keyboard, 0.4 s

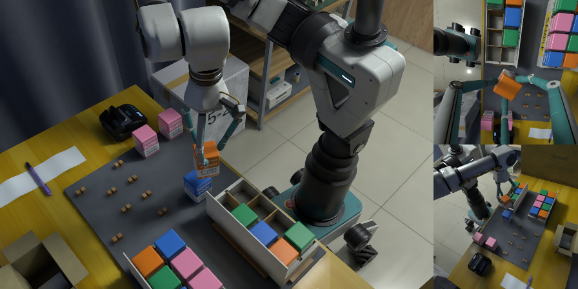R -22 617 529, 0 100 0, -96 0 -29, 47, tips 0 -25 198, 29 15 199, -28 14 199. Base. Camera 822, 0 75 66, 100 1 0

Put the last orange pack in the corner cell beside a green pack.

> d33 f16 s29 q16 x14
